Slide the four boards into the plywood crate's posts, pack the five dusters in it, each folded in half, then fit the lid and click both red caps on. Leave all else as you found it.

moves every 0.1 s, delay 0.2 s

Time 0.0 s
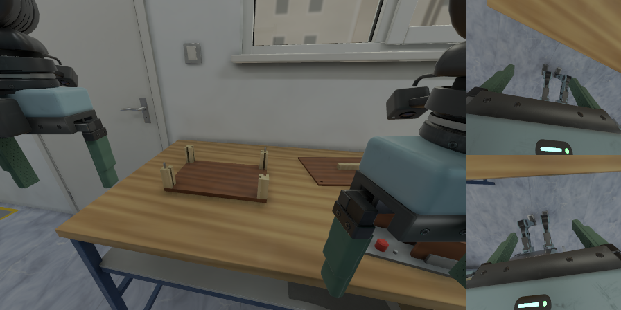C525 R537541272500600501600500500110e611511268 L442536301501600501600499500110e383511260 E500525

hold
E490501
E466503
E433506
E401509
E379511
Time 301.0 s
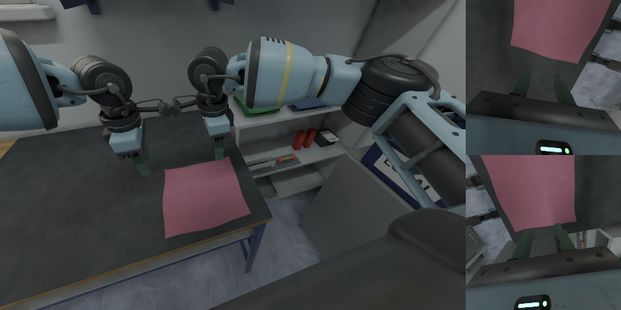C545 R489583337500600500469500595045e565532320 L446583322500600500531500405045e401511262 E482545

B500494500
B499495499
hold
B500499500
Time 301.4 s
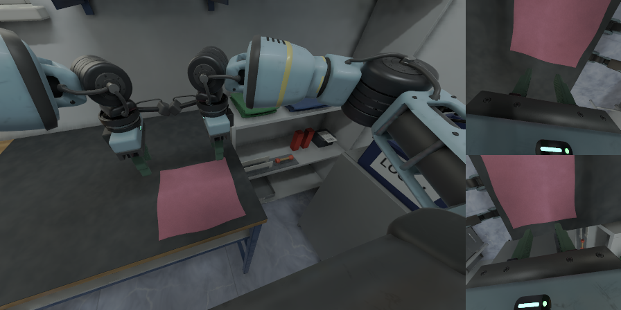C545 R489583337500600500469500595045e565532320 L446583322500600500531500405045e401511262 E482545

hold
hold
hold
hold
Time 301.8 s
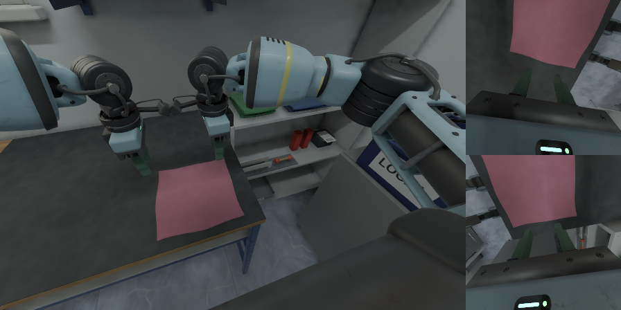C545 R489583337500600500469500595045e565532320 L446583323500600500531500405045e401511262 E482545

hold
hold
R502514498500500500496 L501514499500500500497
R503528496500500500493 L503528497
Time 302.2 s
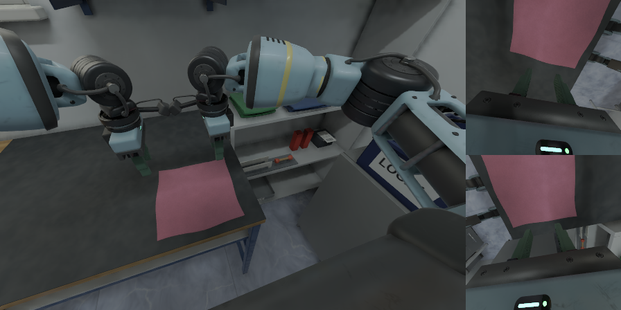C545 R489583337500600500469500595045e565532320 L446583323500600500531500405045e401511262 E482545

R504535496 L505534496500501500496
R504533496500501500500 L504533497500501500494
R504533496 L503534497
R502532496 L502532498
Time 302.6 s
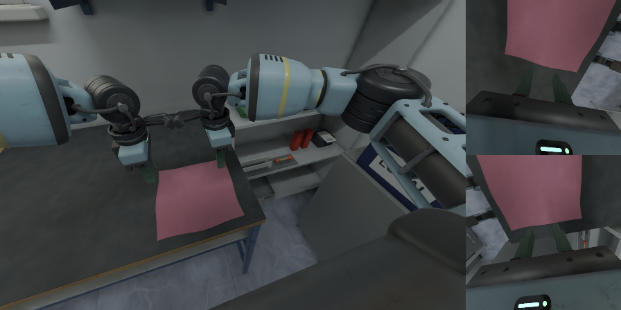C545 R490593335500600500469500595038e566536321 L448593321500600500531500405038e401515264 E482545

R501528498 L501527499
R500521499500500500497 L500521499
R500511500 L500511500
hold
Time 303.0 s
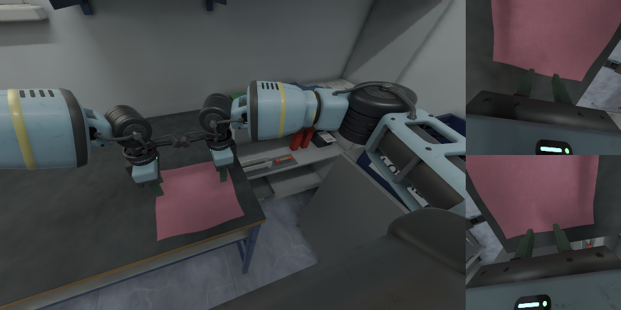C545 R491607334500600500470500595038e567543321 L449607320500600499530499405036e402521267 E482545

R500500500 L500500500
hold
hold
hold
R501506501500500500503 L501507501
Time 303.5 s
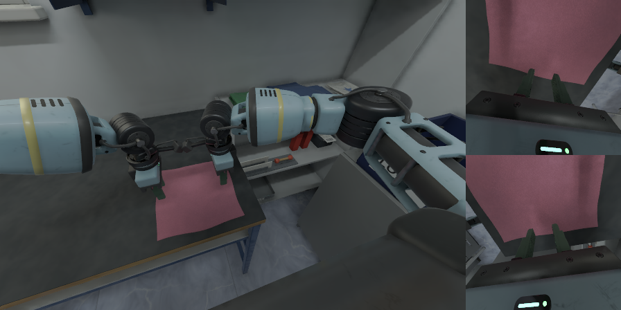C545 R491610334500600500470500595035e567545321 L449610320500600500530500405036e402523267 E482545

R501511501500500500505 L501515501501501501500
R501514502 L501519501
R501513502 L501517501
R501512500 L501515501
